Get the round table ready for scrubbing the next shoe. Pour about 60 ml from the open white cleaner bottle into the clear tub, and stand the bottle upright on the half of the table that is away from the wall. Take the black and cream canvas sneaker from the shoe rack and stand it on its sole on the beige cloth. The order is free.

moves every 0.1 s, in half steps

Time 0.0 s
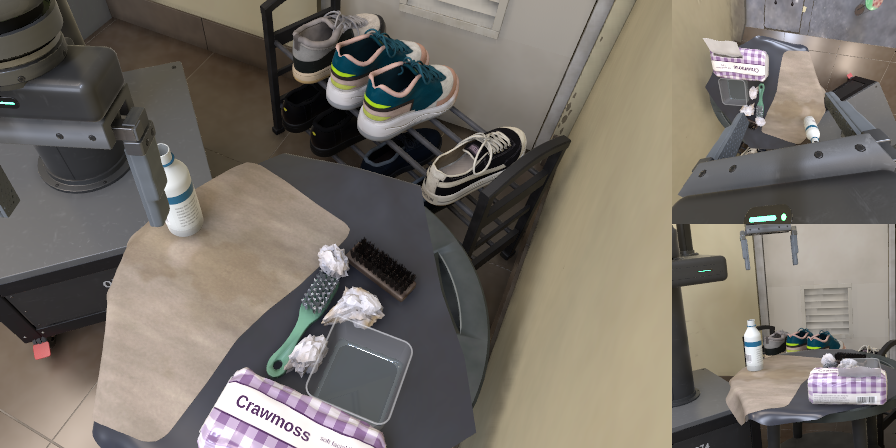C554 R453585310501599486400502508110e413453374

hold
R501502506498500500500
R500508512496502500500
R497516527492504503500
R497526541488506503500
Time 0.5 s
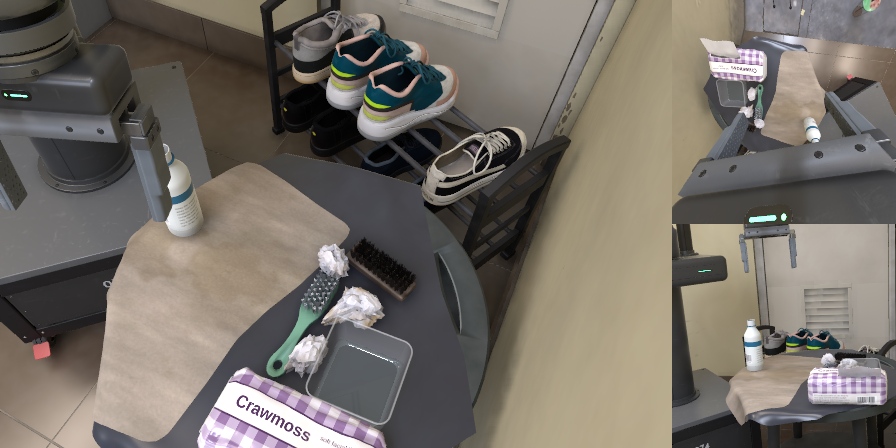C554 R453587315499598482401501510110e416452376

R499534553484506504500
R495538557480506504500
R496538561481506506500
R496538561481508506500
R495536559480508504500
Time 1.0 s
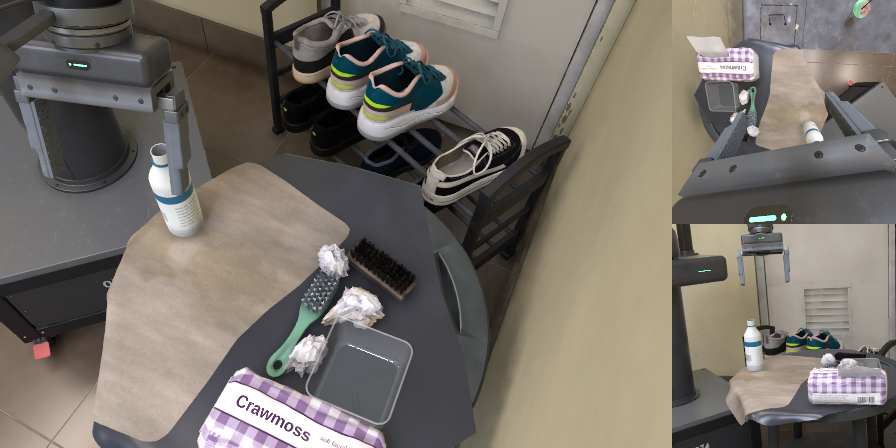C554 R452597329494594467401499516110e436454393

R495536559482508504500
R496538561481508506500
R496540565479508507500
R497542571477508507500
R496546579475508507500
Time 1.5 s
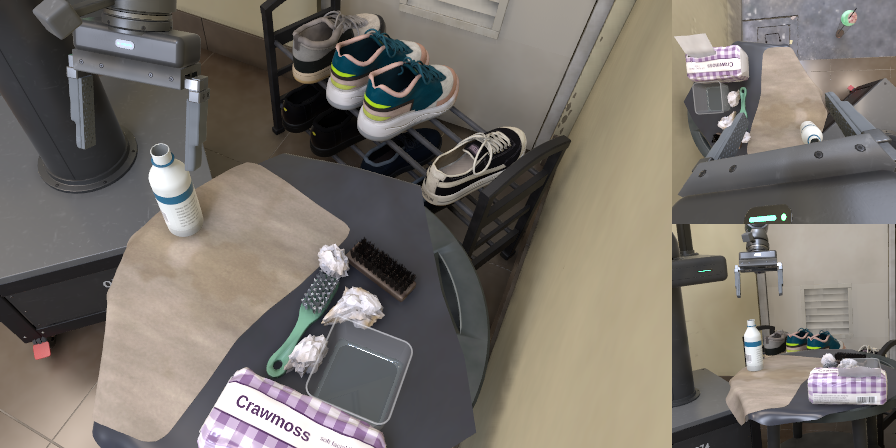C554 R451609348486585449403499525110e464471427

R495550585473510507500
R495550585473510507500
R494546577475510507500
R494538567481508506500
R497530553484506504500
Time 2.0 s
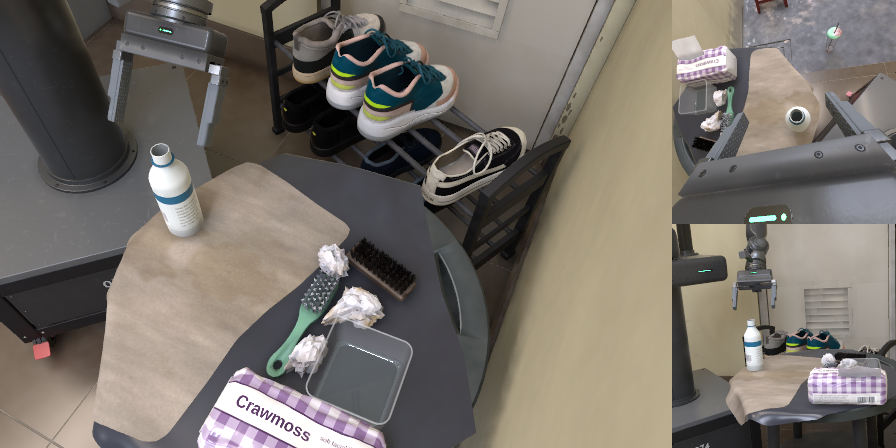C554 R449621368477571434406500533110e471502471

R498520534490504503500
R499512520494502503500
hold
R500502502
R500500500
hold
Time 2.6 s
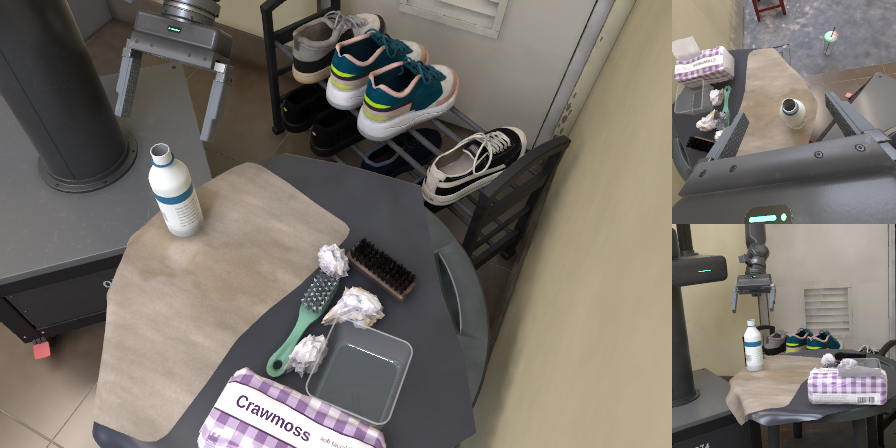C554 R449623372475568431406500534110e469509480

R500502500500500500489
R498512498
R497528494500500500477
R497546492
R495562489500500500472
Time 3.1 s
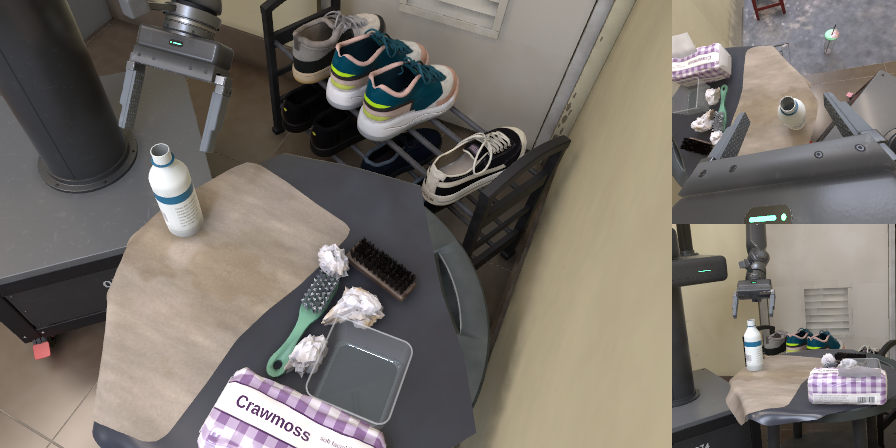C554 R449629371475568431406500534101e471515479

R492574487
R492578487502500500485
R492572485
R492560485
R494546487
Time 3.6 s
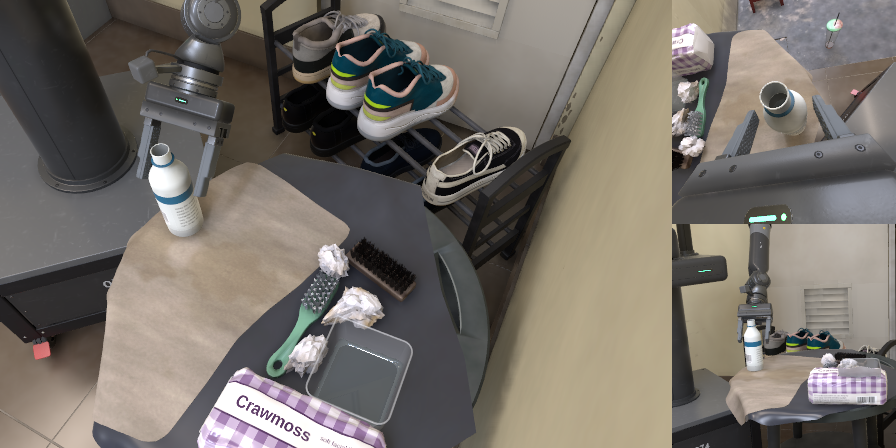C554 R447647368474568431406500535077e475535475

R497534490
R497522494
R500512496
R500504498
hold
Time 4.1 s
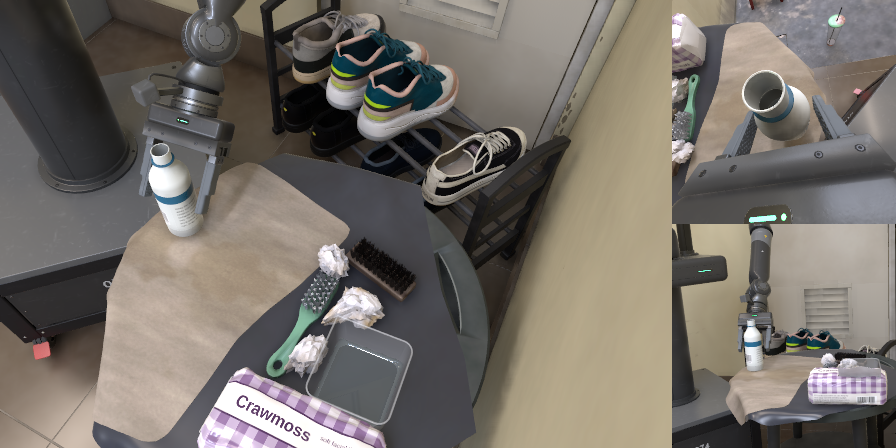C554 R446654366475568432406500535077e476541473

R500500500500500500460
R500500500500500500460
R500500500500500500460
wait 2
R500498500500500500460
R500498500500500500460
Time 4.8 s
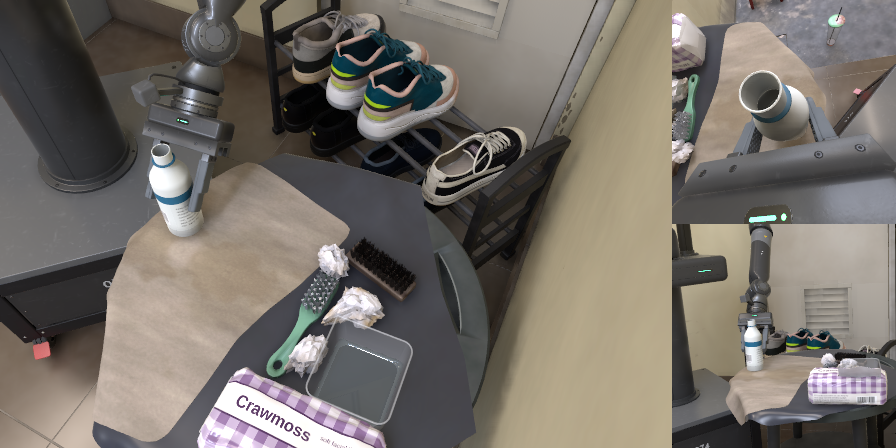C554 R446654366475568432406500535056e476541473

R500500500500500500460
R500500500500500500490
R500500500500500500490
R500500500500500500490
hold
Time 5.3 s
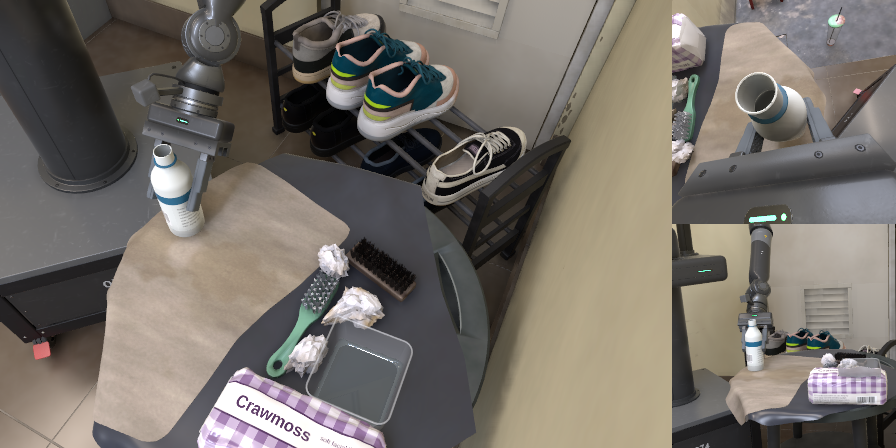C554 R446654366475568432406500535052e476541473

hold
hold
hold
hold
R500494500
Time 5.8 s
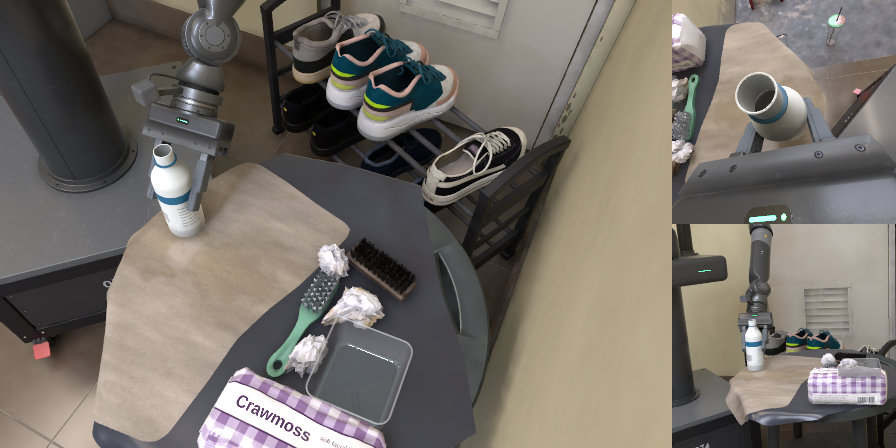C554 R446654366475568432406500535052e476541473

R500484500
R501472496500498500500
R505464491502498504500
R514456482507496507500
R523452471510492513500
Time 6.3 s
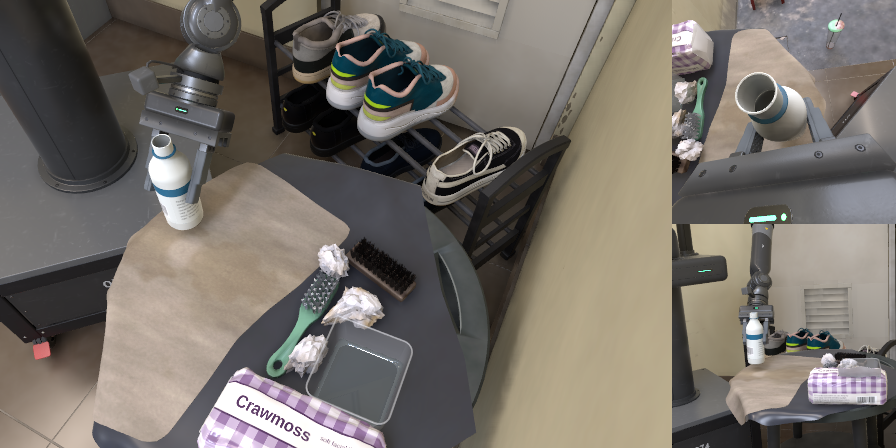C554 R448646364474570433406496533052e478532469

R533456458514490516500
R542462448519488522500
R545468442521484524500
R547472440523482525500e507432382
R547478440523484525500
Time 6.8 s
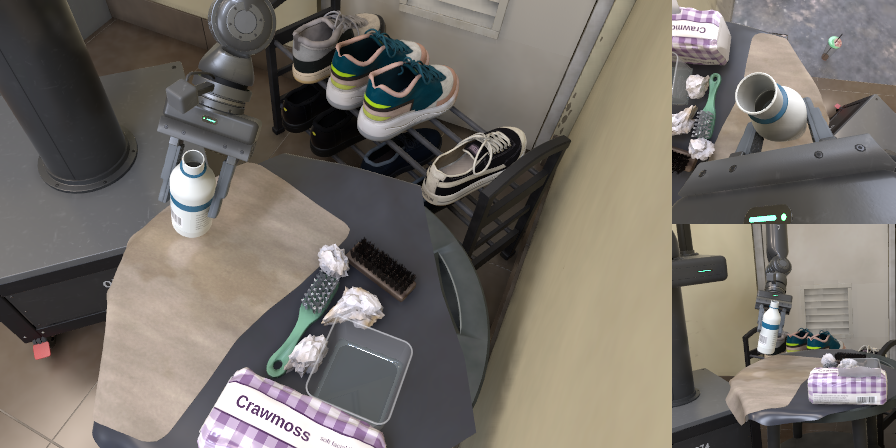C554 R458637350467574442405472517052e482512442

R545484442523484525500
R540494447523484525500
R536504451523482525500
R535510455523482525500
R533514458523484525500
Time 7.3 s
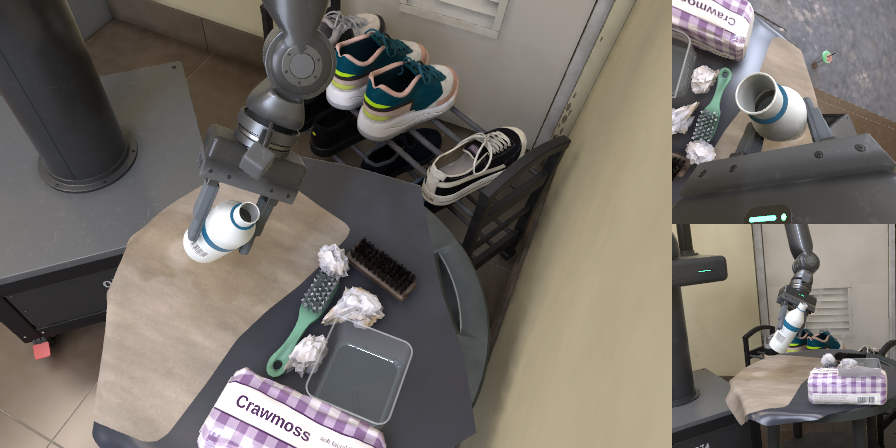C554 R469636336457576452415448494052e480505413

R531516458523484525500
R531516458523484525500e489532427
R531514458523484525500e490540435
R531514460523484525500
R531516460523482525500
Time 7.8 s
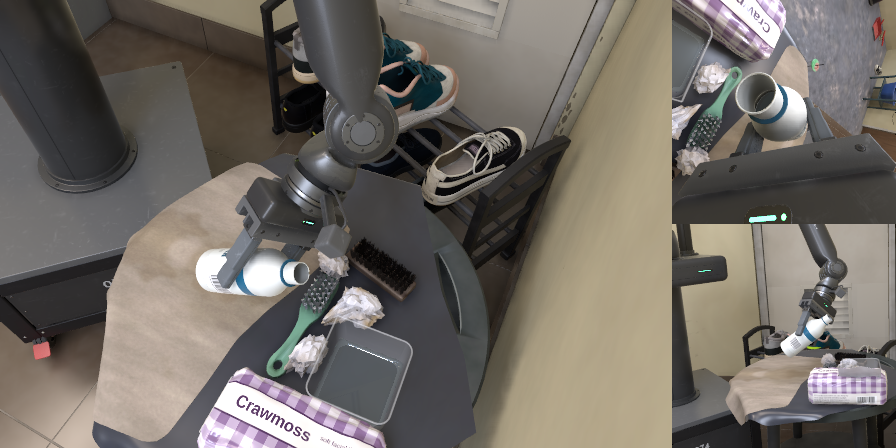C554 R477640325446574460430434472052e477514392

R529514460521484524500
R524512465519488520500
R519508473516490516500
R514506482511492511500
R508502487505494507500
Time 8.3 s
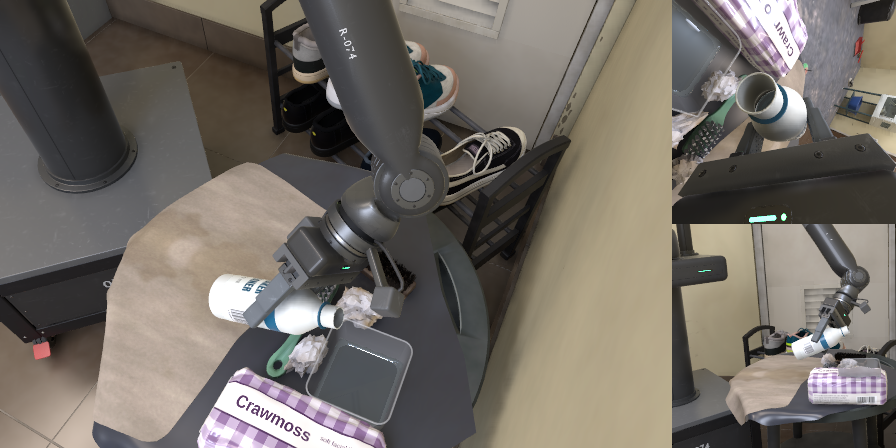C554 R483644316436569466449429452052e474527382

hold
R502500500
hold
hold
hold
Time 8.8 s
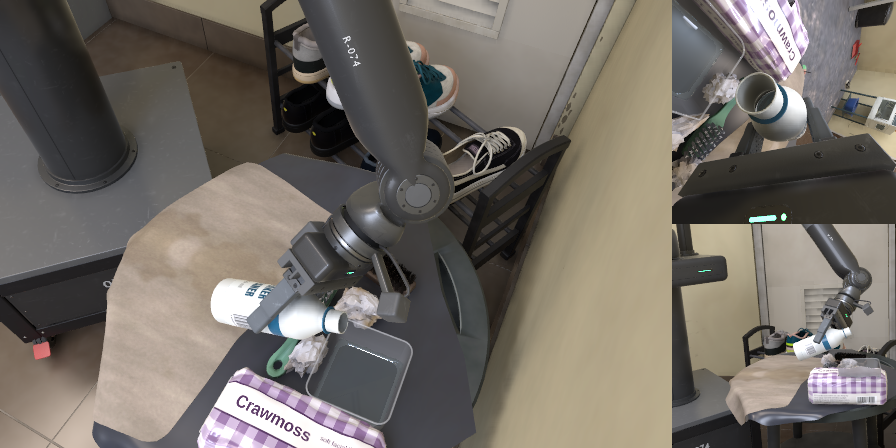C554 R484644315436568465451428451052e474528382

hold
hold
hold
hold
hold
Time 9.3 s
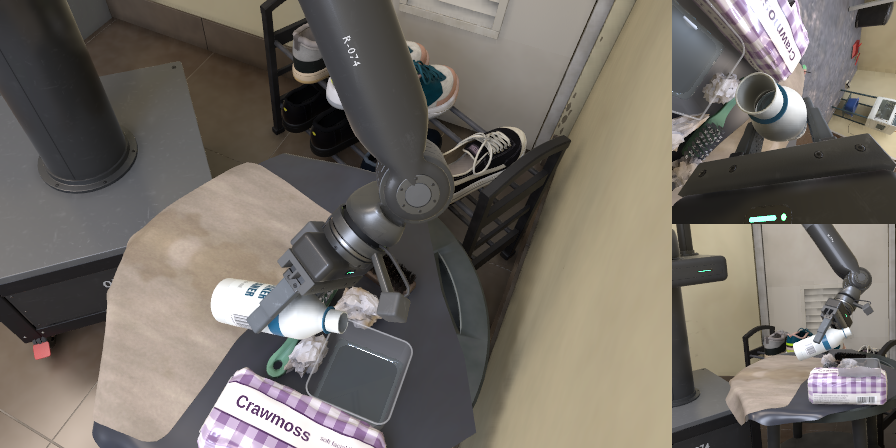C554 R484644315436568465450428451052e474528382

hold
R500500500502500504500
R500500498503500506500
R498502496503500510500
R498502496506500513500
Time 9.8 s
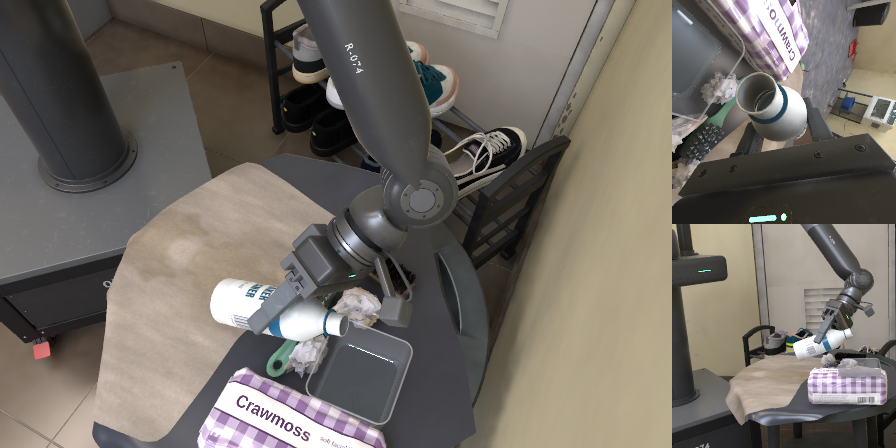C554 R484644315433566467453427450052e474531381

R498504496506500515500
R498502496506500515500
R498502496506500515500
R498502498506500515500
R498504500506500515500
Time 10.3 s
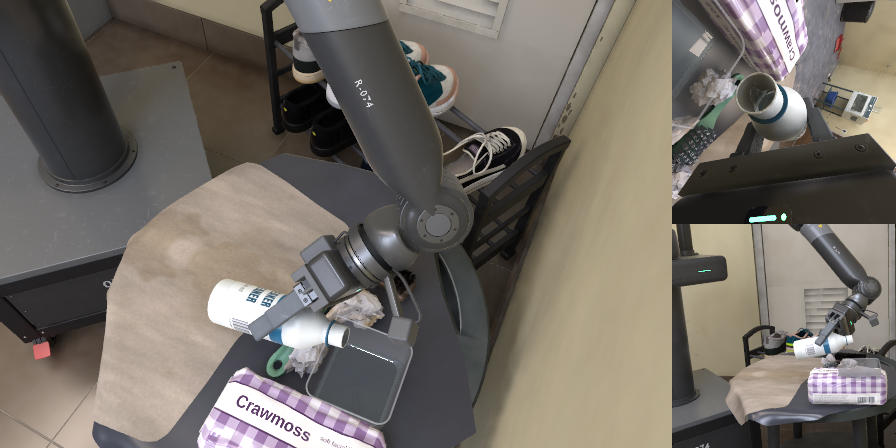C554 R483645314424558470464424445052e473541379

R498504500506500515500
R500502500506500515500
R500502500506500513500
R498502500503500510500
R498500500503500506500
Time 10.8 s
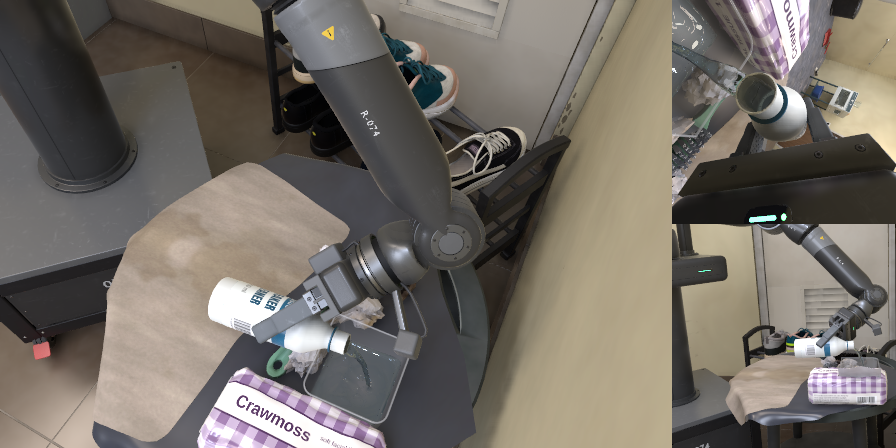C554 R483646314417549473473423442052e471553378

hold
hold
hold
hold
hold
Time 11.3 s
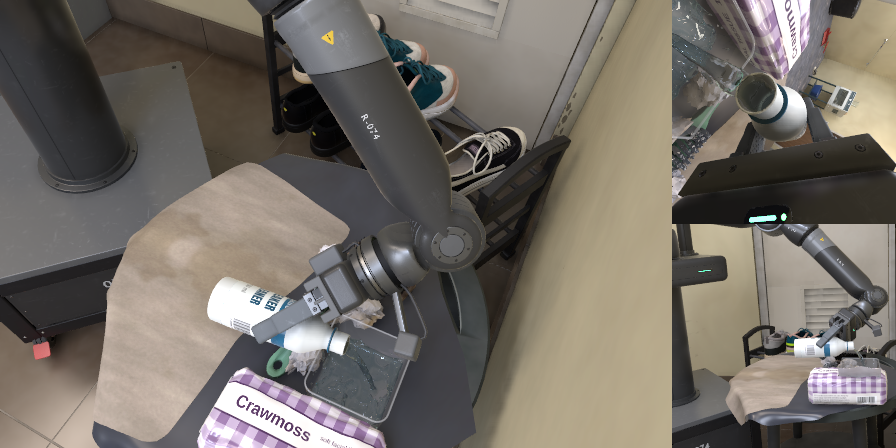C554 R483646314417549473474424441052e471553378

hold
hold
hold
hold
hold
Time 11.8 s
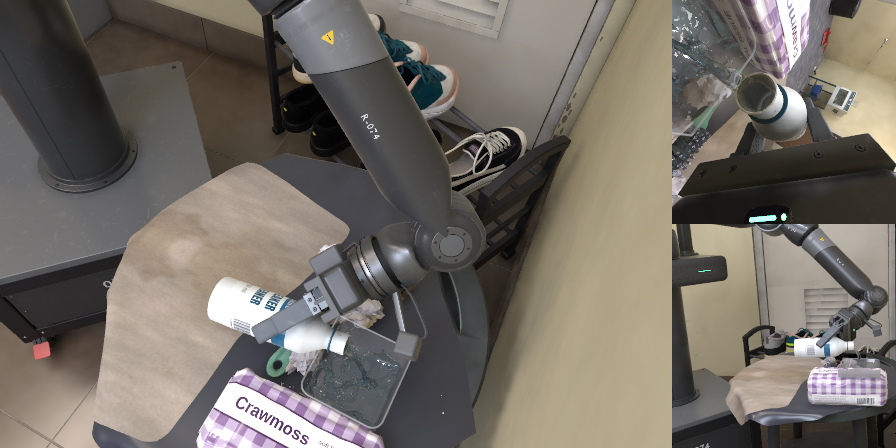C554 R483646314417549473474424441052e471553378

hold
hold
hold
hold
R500498500497500494500
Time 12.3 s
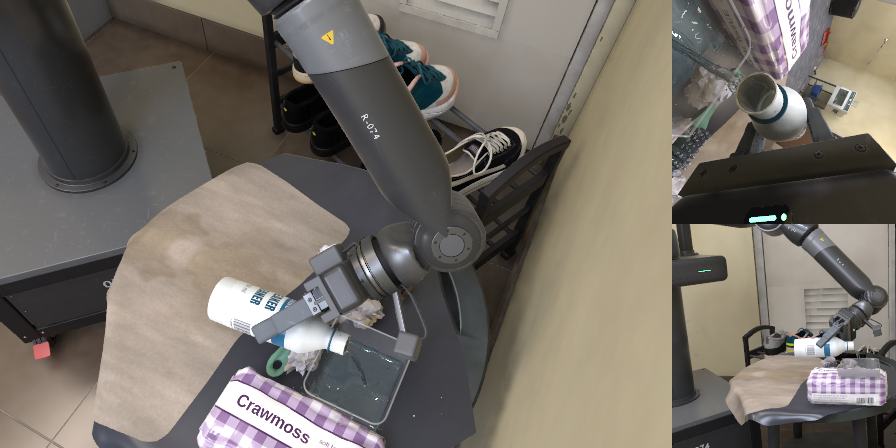C554 R483646314417549473474424441052e471553378

R500498500495500489500
R502494500492500483500
R504494500491500479500
R504492500491500475500
R504490500491500473500
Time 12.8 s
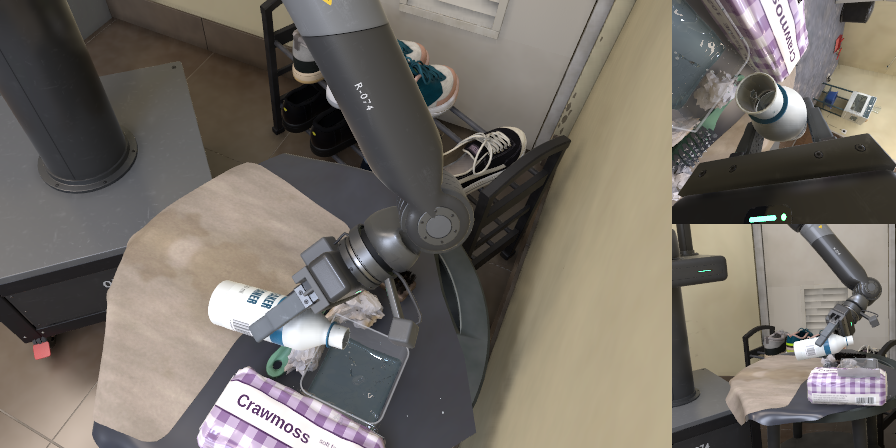C554 R483646314425558470463425446052e473539379

R508486499488500471500
R510486497486500469500e506430519
R510484497488500469500
R510484497488500471500
R508486497491500479500
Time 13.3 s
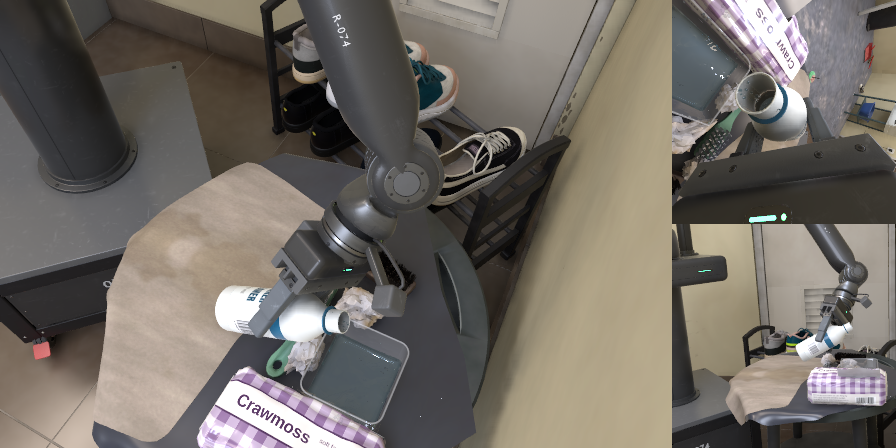C554 R486642313445574462441433455052e474521383

R506492499494500487500
hold
R500498500500500498500
hold
R500498500
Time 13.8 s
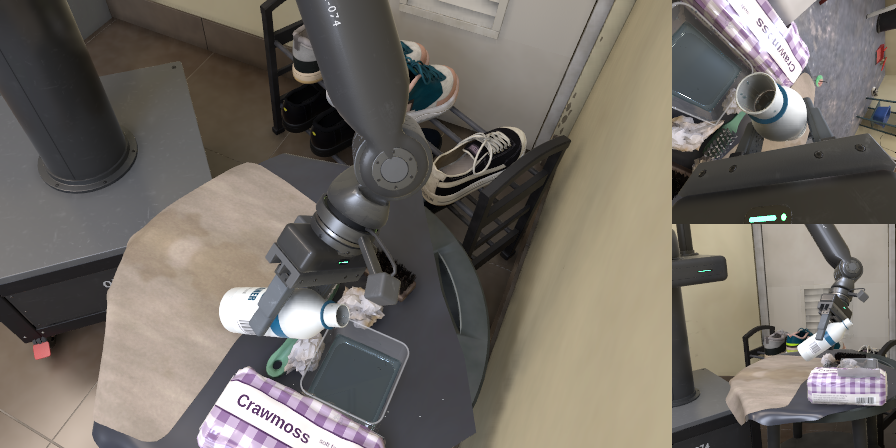C554 R486641313450577460437436456052e474518384

hold
hold
hold
hold
hold
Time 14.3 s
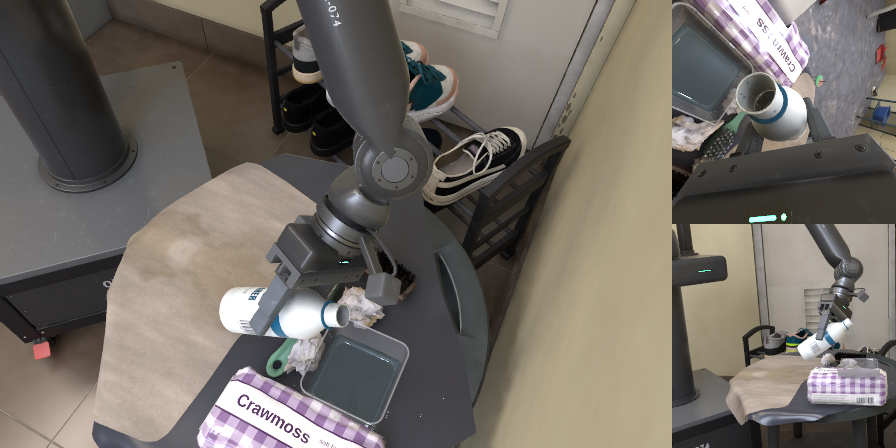C554 R487641313450577460437436456052e474518384

hold
hold
hold
R496498500498502496500
R492496499495502493500
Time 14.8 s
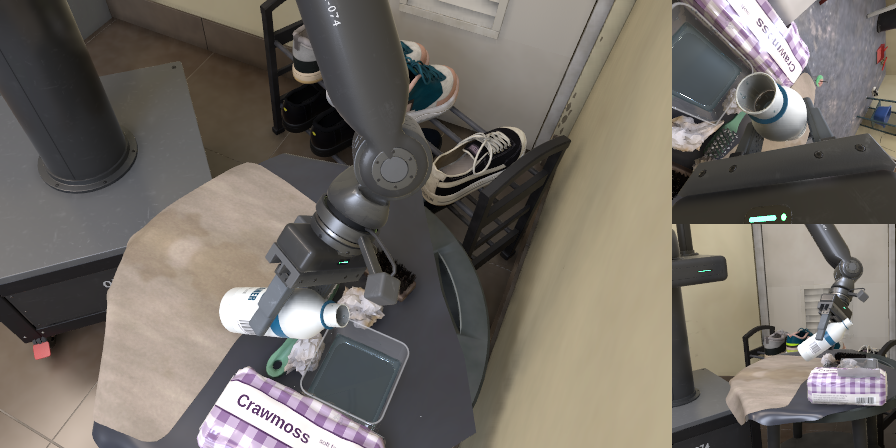C554 R486641313451577460436437457052e474517384

R488494500492504487500
R482490498488506481500
R476488499485508476500
R473488497482510472500
R471488498482510472500
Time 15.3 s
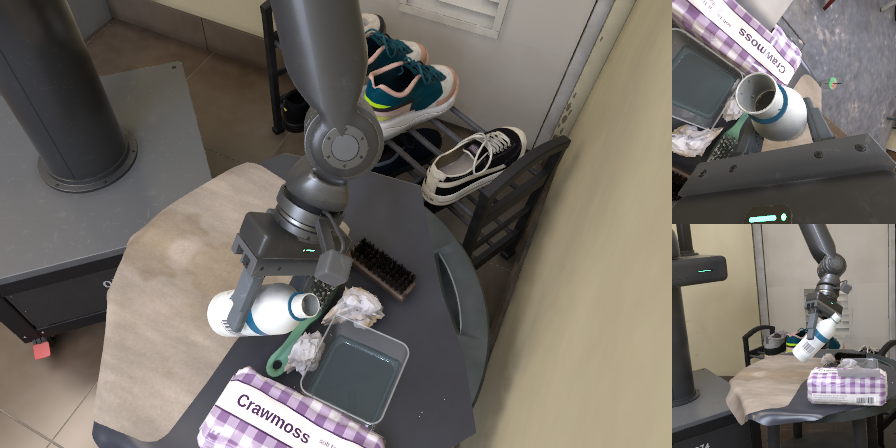C554 R481639312464580453422446468052e475509390

R471488498482508472500
R469486498482508470500
R469486498482510470500
R468488498482510472500
R466494498482510472500
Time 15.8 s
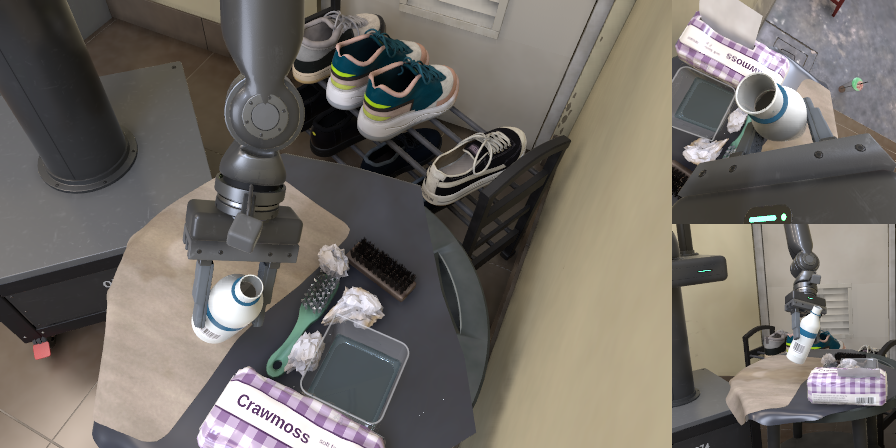C554 R473636312482580442407466483052e479509405

R460502499480510470500
R453512498480510472500
R449522496482510472500
R445532497483510474500e514604545
R453538498485508478500
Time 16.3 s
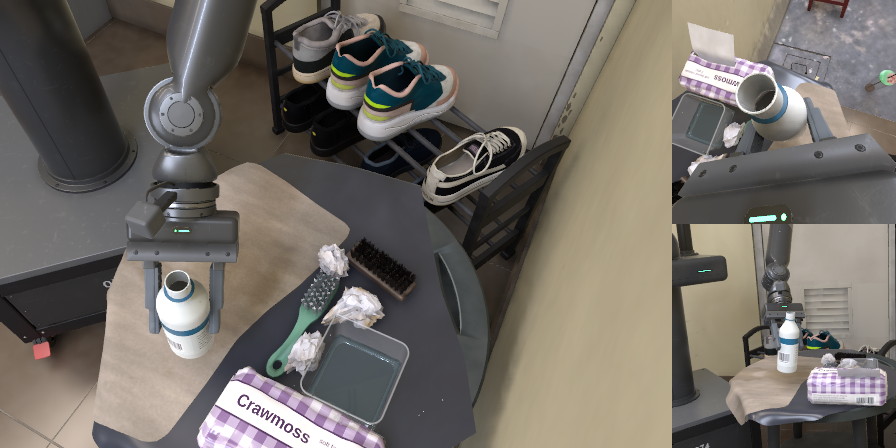C554 R462640311496573432401489495052e486531422

R464542499488504483500
R478544499493502491500
R488542501498502496500
R496534500
R498526500
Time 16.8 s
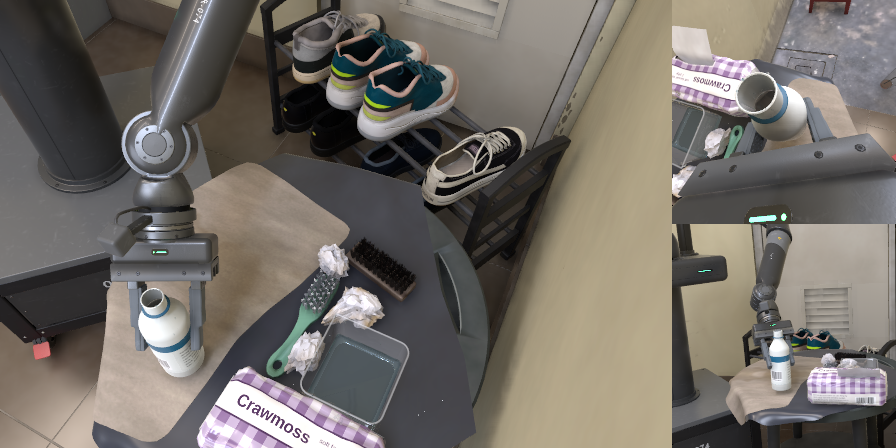C554 R455652311501568427400500498052e485549426

R500516500
R500506502
R500502502
hold
hold
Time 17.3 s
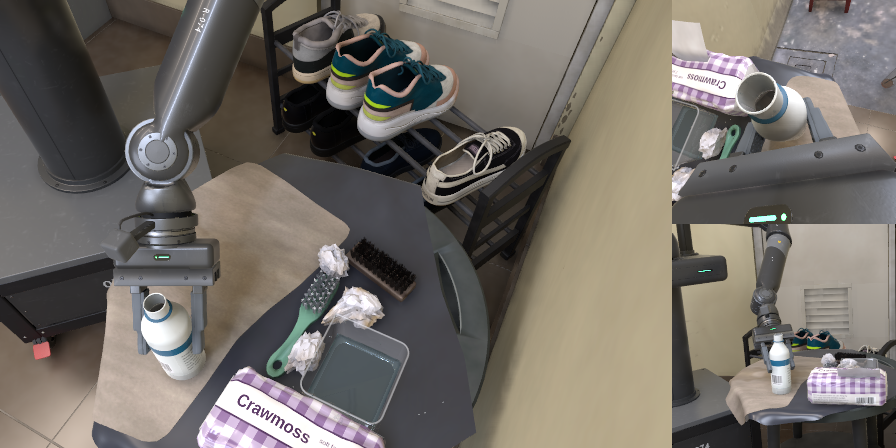C554 R455654311501568427400500499052e485551426

hold
hold
hold
hold
hold
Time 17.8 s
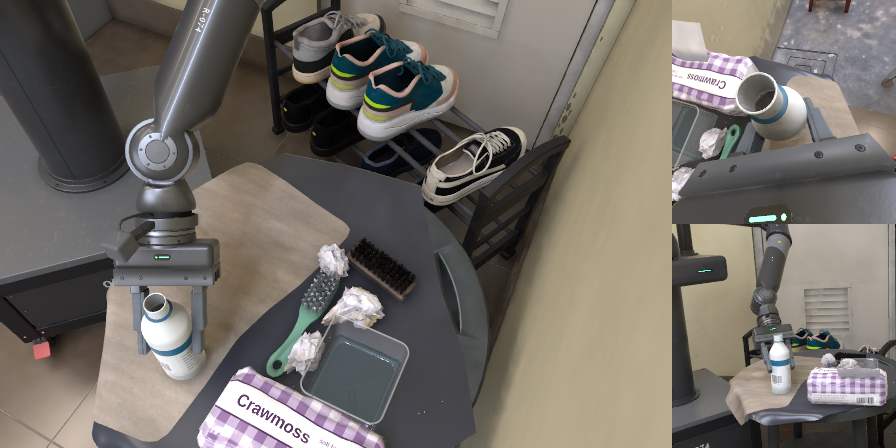C554 R455654311501568427400500499052e485551426

hold
hold
R500502500500500500528
hold
hold
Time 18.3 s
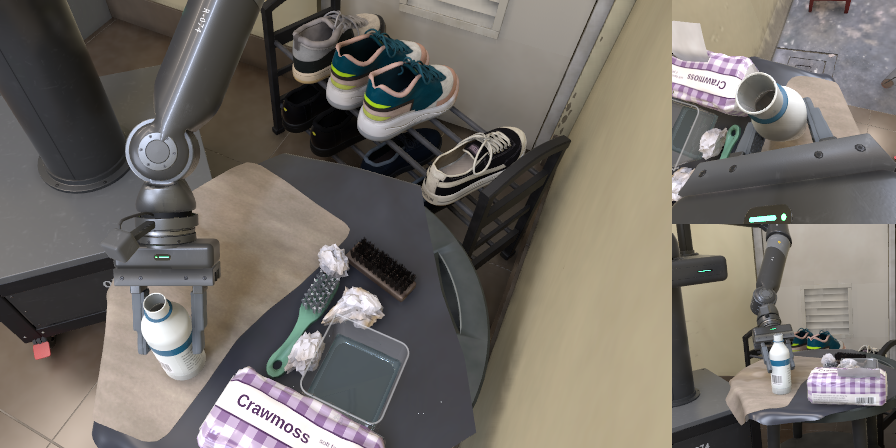C554 R455654311501568427400500499052e485551426

hold
hold
hold
hold
hold
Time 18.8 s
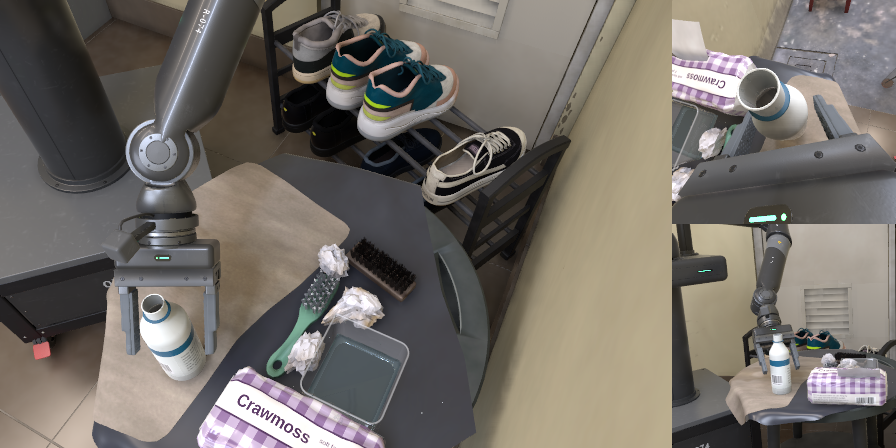C554 R455654311501568427400500499080e485551426

R500498500
R500492502
R499480506500500500505
R499464510
R501448512500500500514
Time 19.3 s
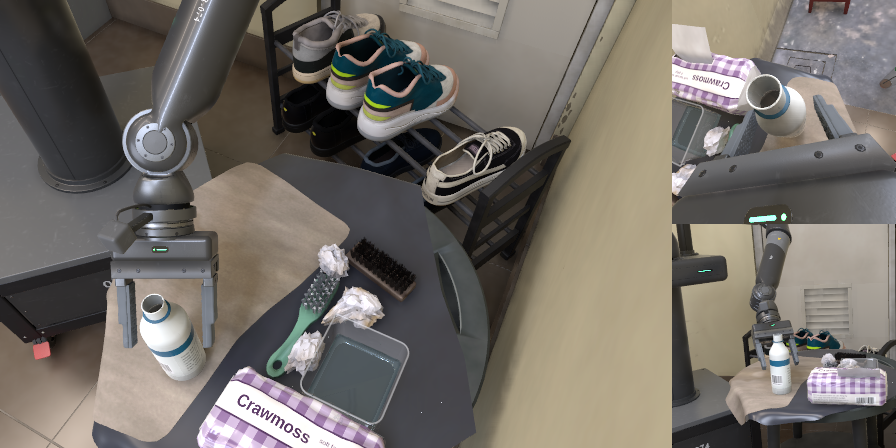C554 R455650312501568427400500499080e485547427

R500432514
R500420514500500500519
R501410512
R499408510
R499416510
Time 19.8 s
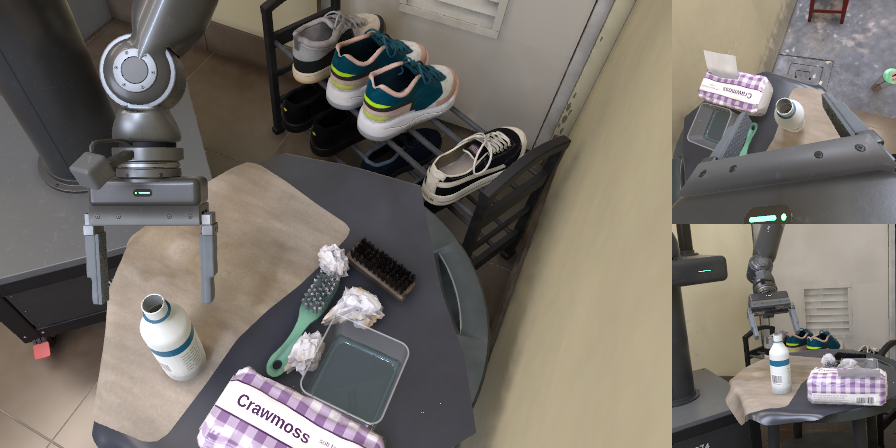C554 R455628315501568427400500498102e485526431

R501430508
R500452504
R498470502
hold
R500496500
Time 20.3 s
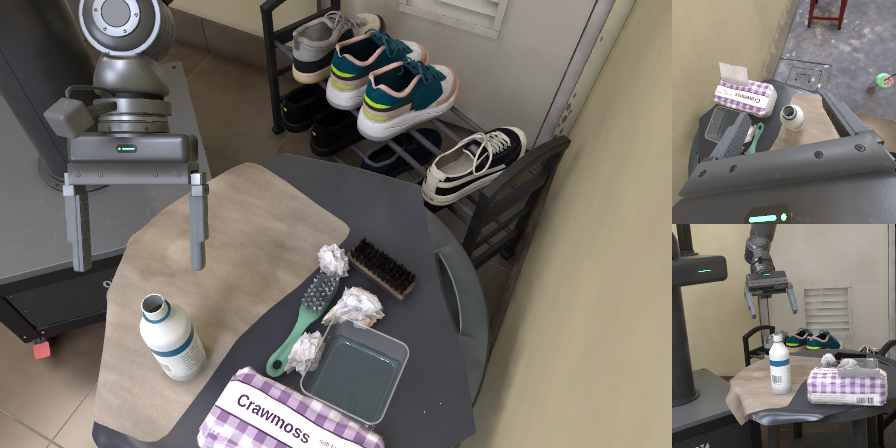C554 R455616317501568427400500499102e483514432

hold
hold
hold
hold
hold
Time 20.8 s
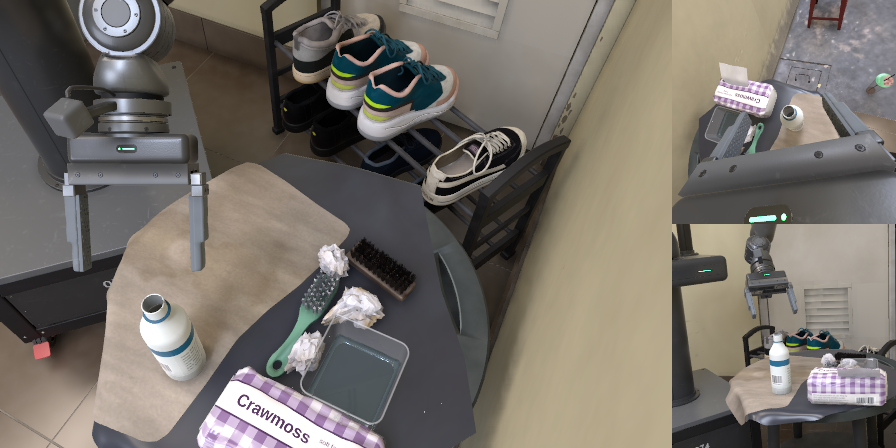C554 R455616317501568427400500499102e483514432

hold
hold
hold
hold
hold
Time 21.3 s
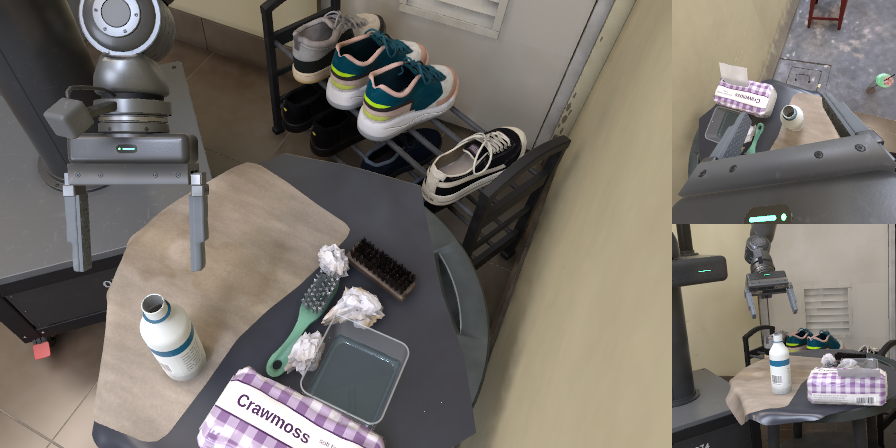C554 R455616317501568427400500499102e483514432

hold
hold
hold
hold
hold
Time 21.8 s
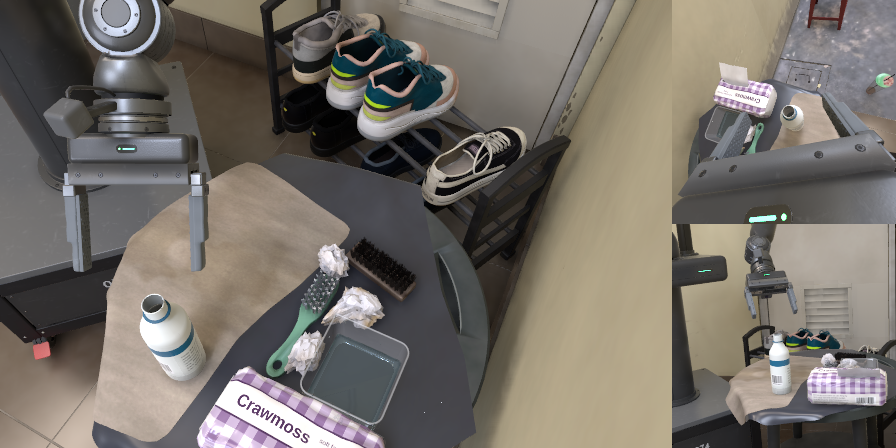C554 R455616317501568427400500499102e483514432

hold
hold
hold
hold
hold
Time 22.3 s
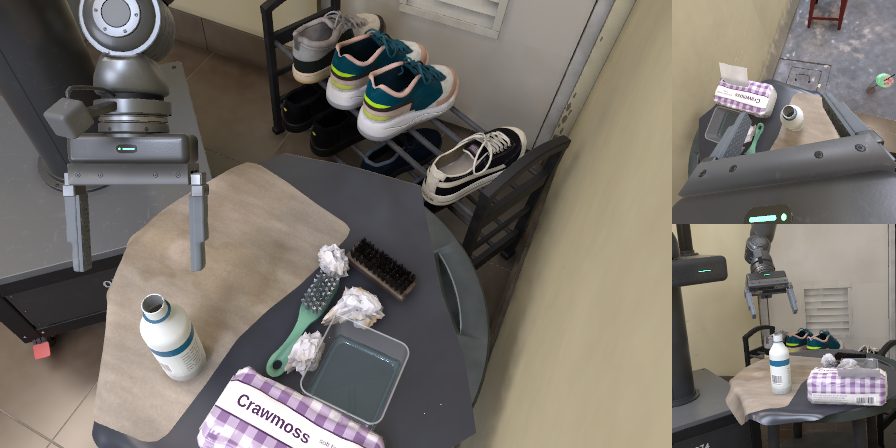C554 R455616317501568427400500499102e483514432

hold
hold
hold
hold
hold
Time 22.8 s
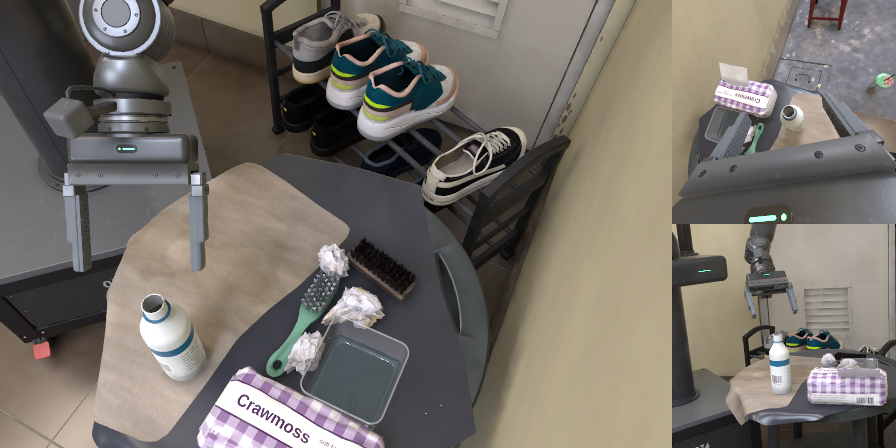C554 R455616317501568427400500499102e483514432

hold
hold
hold
hold
hold
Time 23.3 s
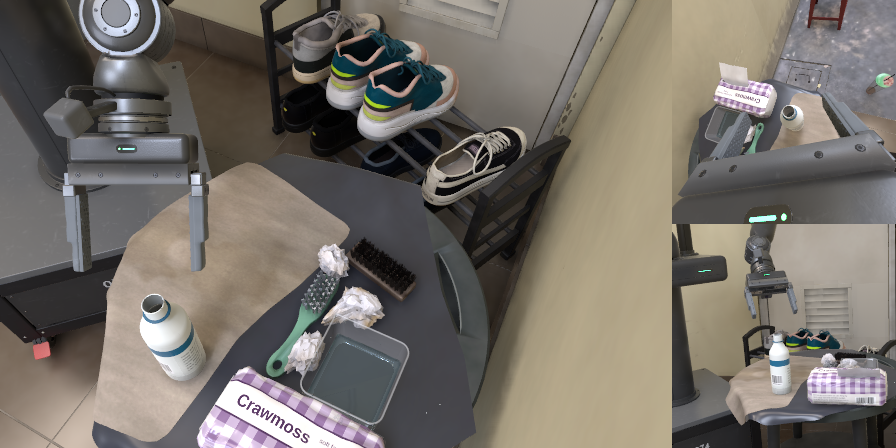C554 R455616317501568427400500499102e483514432

hold
hold
hold
hold
hold
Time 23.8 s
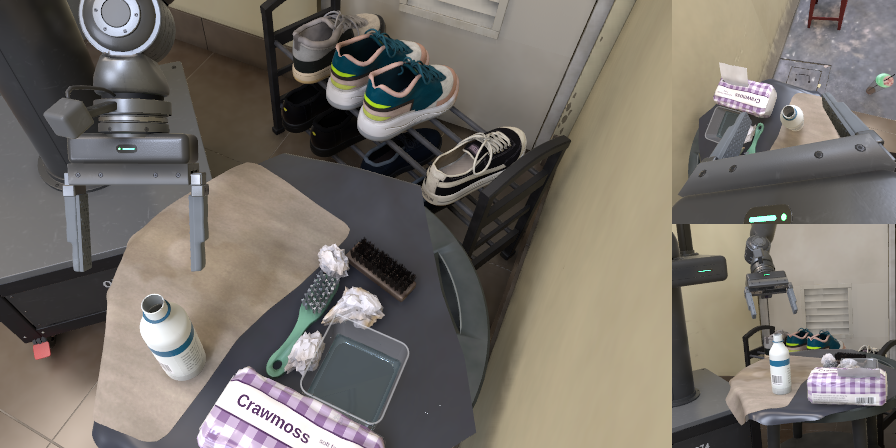C554 R455616317501568427400500499102e483514432

hold
hold
hold
hold
hold
